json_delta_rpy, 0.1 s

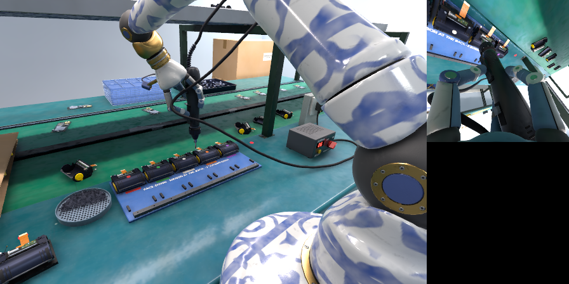R 597 -92 190, -16 -53 -83, 16 -84 51, 36, tips 0 -31 145, 20 12 148, -22 10 149. Base. Camera 41 283 399, 69 -57 -44, -63 -78 3

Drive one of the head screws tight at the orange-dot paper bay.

{"arm": {"grip": 0.15}}
